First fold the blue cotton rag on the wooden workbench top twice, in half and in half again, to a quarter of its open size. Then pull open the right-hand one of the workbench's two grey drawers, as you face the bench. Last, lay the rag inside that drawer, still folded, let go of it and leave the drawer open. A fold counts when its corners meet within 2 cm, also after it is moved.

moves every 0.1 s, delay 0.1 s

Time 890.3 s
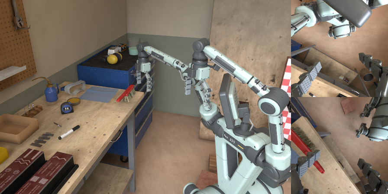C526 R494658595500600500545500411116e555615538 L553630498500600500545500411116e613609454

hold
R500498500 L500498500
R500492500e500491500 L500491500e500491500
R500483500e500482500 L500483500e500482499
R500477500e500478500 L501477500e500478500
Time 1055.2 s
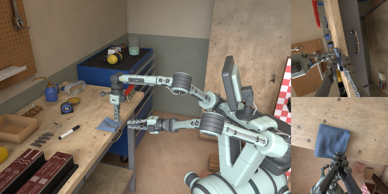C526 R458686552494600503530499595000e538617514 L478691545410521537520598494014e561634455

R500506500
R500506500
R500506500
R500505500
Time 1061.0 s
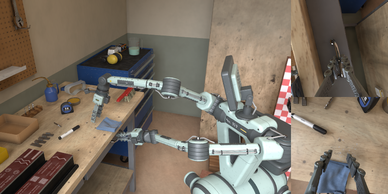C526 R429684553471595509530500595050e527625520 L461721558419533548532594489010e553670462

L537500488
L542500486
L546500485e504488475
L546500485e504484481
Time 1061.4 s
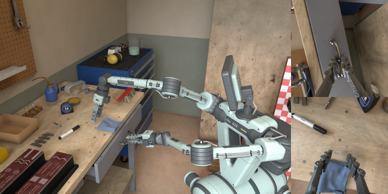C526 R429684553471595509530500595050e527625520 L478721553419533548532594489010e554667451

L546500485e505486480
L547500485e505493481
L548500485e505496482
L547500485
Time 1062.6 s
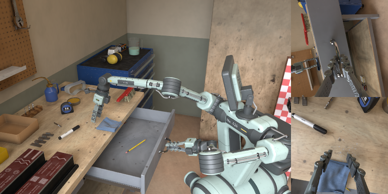C526 R429684553471595509530500595050e527624520 L531721535419533548532594489010e558662434

hold
L502500500
L502500500501501499530
hold
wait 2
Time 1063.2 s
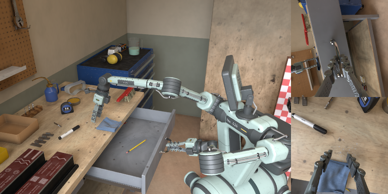C526 R429684553471595509530500595050e527624520 L531721535419533548532594489010e558662433

hold
L501500499500500500500
hold
hold
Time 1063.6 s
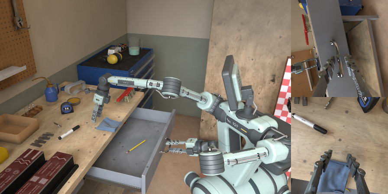C526 R429684553471595509530500595050e527624520 L532721535419533548532594489039e559662433

hold
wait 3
L501499499
L507498493
L512495487
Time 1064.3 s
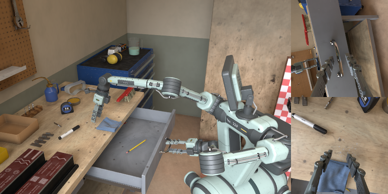C526 R429684553471595509530500595050e527624520 L533721535419533548532594489040e559662433

L515488485500500501500
L515481486500499502500
L510470493499498505500e503471507
L502459500499497509500e501463516
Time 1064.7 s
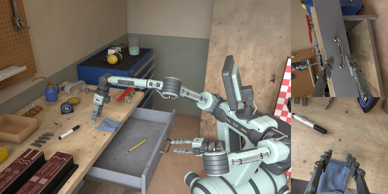C526 R429684553471595509530500595050e527624520 L539714528418532548530595490040e561658428

L496455505500497509500e504460519
L490455505501496509500e506460517
L482460507503496508500e506472511
L474466508503496507500e505484505
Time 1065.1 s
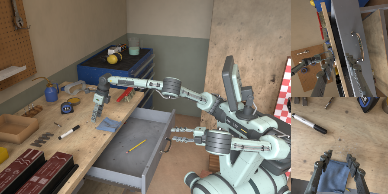C526 R429684553471595509530500595050e527625520 L536694530412520543518598491040e563640435

L465479509502496505500e501495503
L459492511501497502500
L456501511500497500500
R500501500 L456505510500497500500
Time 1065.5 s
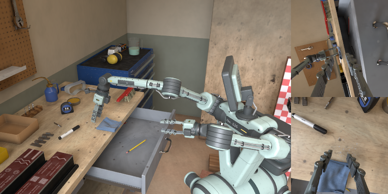C526 R429684553471595509530500595050e527625520 L520687535409514539513599495040e564637437

R501503500500501500500 L457507510500498500500
R501505500500502500500 L460507510500498500500
R501505499 L464507509500498500500
R502505500501502501500 L469508508500498500500
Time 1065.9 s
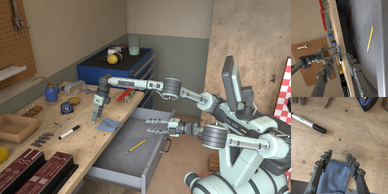C526 R429685553471595509532500595050e527625519 L502689539407514535513599495040e561640442

R502506500 L471509508500498500500
R501506500500502500500 L472509507
R501506499 L476508506500499500500
R502505499500501500500 L482506504
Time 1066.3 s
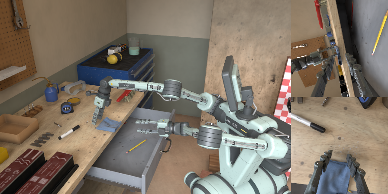C526 R430688553471595511534500594050e528626517 L488692542406513532513599496040e558644448

R502503500500501500500 L491505503
hold
hold
hold
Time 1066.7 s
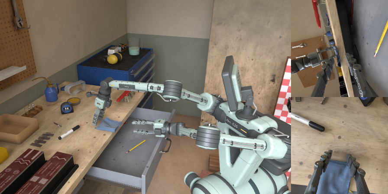C526 R431689553471595511535500594050e528627517 L485694544406514532513599496040e557646450

R502501499500501500500
R504502499
R504502498500502500500
R505501498500503500500
R505500498
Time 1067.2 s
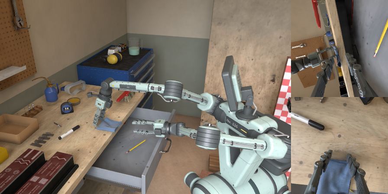C526 R432689552471595511537500593050e529627515 L485694543406514532513599496040e557646450

R505499498500502500500
R505500499500503500500
R505501499500503500500
R505500499500502500500
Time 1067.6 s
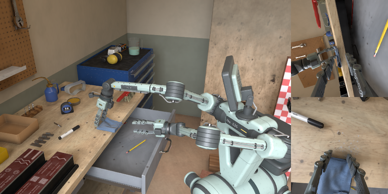C526 R434689552471595513541500591050e531627513 L485694543406514532513599496040e557646450

R504500498500502500500
R502500499
R501500500
hold
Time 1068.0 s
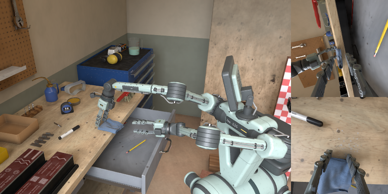C526 R436689551471595513543500590050e532627511 L485694543406514532513599496040e557646450

hold
hold
hold
L492501503
L484503506
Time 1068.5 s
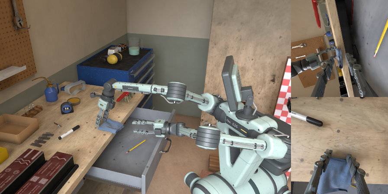C526 R436689551472595513543500590050e532626511 L485694544406514532513599496040e557646450

L480504508500500501500
L479503508
L482502507
L486501505500500501500
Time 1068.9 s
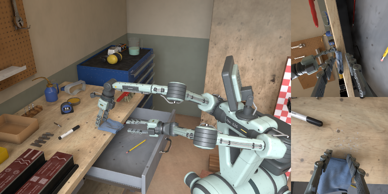C526 R436689551472595513543500590050e532626511 L476695547406513532512599496040e556649454

L488501504
L488501504
L488500504
L489500504
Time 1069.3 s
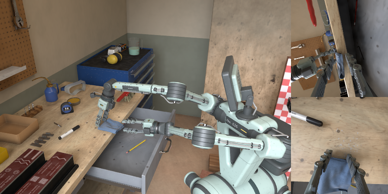C526 R436689551472595513543500590050e532626511 L470696549406512532511599496040e555651458

L489500503
L490500503
L494500502
hold
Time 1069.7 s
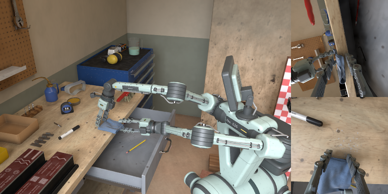C526 R436689551472595513543500590050e532626511 L465696550406512532511599496040e554652460

hold
L500500500500500500496
hold
L500500500500500500493
hold
L500501501
L500501501500500500496
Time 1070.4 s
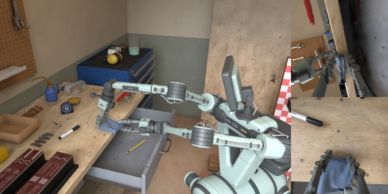C526 R436689551472595513543500590050e532626512 L465696551406512532511599496033e554652461

L500502501
L500501500500500500497
hold
L500499500500500500496
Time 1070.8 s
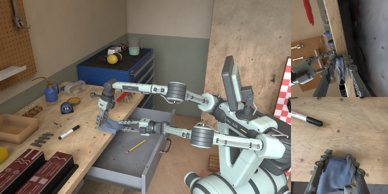C526 R436689551472595513543500590050e532626512 L465696551406512532511599496026e554653461

hold
L500499500500500500497
L500498500
L500498500500500500496
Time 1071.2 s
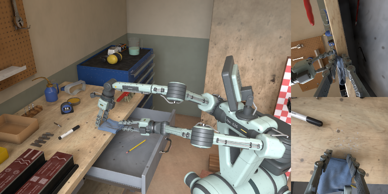C526 R436689551472595513543500590050e532626512 L465696551406512532511599496019e554653461

L500498500
L500498500500500500497
L501498500
L502498500500500500494
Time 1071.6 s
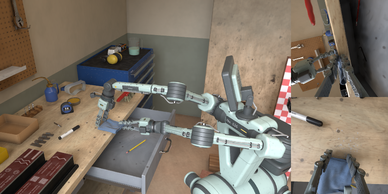C526 R436689551472595513543500590050e532626512 L465695551406512532511599496012e554652461

L501498499500500500494
L501498499
hold
L501499500
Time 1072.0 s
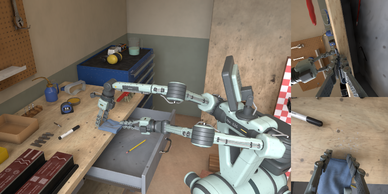C526 R436689551472595513543500590050e532626512 L466694551406512532511599496004e555651460

hold
L501500500
hold
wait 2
R494495504
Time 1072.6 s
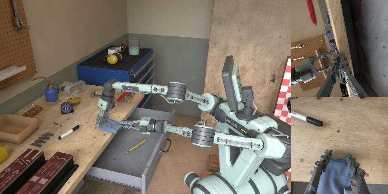C526 R436689551472595513543500590050e532626512 L466694551406512532511599496004e555651460

R489490508500499500500e491497514
R487486512e490495518
R488482514500498500500
R488475521500497501500
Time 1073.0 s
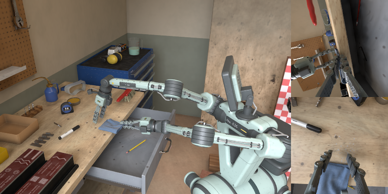C526 R431685555472595513542500591050e529625516 L466694551406512532511599496004e555651460

R488469528501497501500 L500500500
R491468535501497501500 L499497500501500498500
R495472540500496501500 L499492499502499496500e501496497
R499476545500496501500 L498487498502498495500
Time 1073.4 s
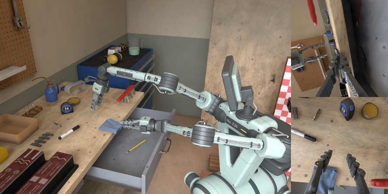C526 R427672568470595513538499593050e525622528 L466693550406514532513599497004e555650460

R502479549500497501500 L497483497503497493500
R503481550500497501500 L495479496504497491500
R503483550500496501500 L496478497504497490500
R503483550501496501500 L496479497504497491500
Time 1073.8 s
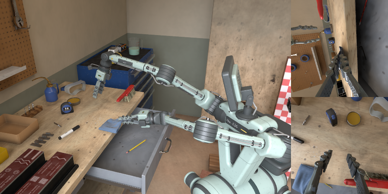C526 R428662590469594511532500595050e522618543 L465685549407523528525597503004e556645459

R503483550501497501500 L497482498504497492500
R504483547500497501500 L498486498503498494500
R503485544500497501500 L499490499502499497500
R502488534 L499496499501499498500
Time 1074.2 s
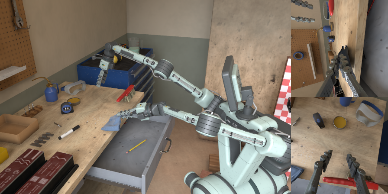C526 R429655611467594509527500596050e521618562 L464678548409532527535593509004e559638460

R501493522501499500500 L499499500
R501496510
R500499503
hold
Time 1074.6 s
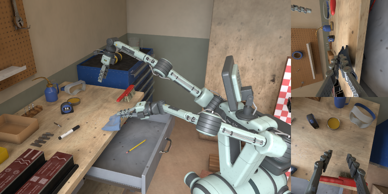C526 R430652620467594509526500597050e520620573 L463677548409533526536593509004e559637460

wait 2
R500500500
L500499499
L500495498501499499500
L500489497501497498500
L500481495502495496500
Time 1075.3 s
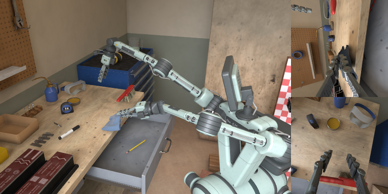C526 R430652620467594509526499597050e520620573 L463676548409533526537592510004e559636460

L501475493503494494500
L501473490505492492500
L501474489506491491500e512476508
L502479488506490491500e515473511
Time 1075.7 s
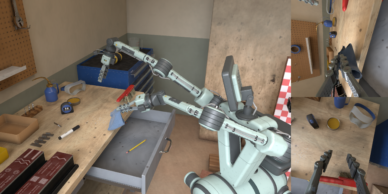C526 R430652620467594509526499597050e520620573 L464666545410540519543588518004e562630461

L504485486506489492500e513478509
L508493482507488491500e509485501
L514498478508487491500e507489493
L520500472510485491500e507490485
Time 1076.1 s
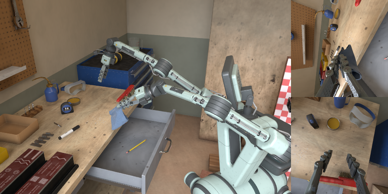C526 R430652620467594509526499597050e520620573 L466660538414551509550579534004e567621463

L523502468511484490500e508491480
L520503467511485491500
L515505469511487492500
L507508472510490493500
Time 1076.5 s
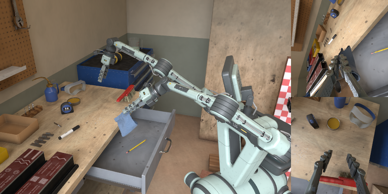C526 R430652620467594509526499597050e520620573 L475660525421561500550565558004e571617455

L501511474509493493500
L498516475509494494500
L497520475509495495500
L497523476508496496500e500511477
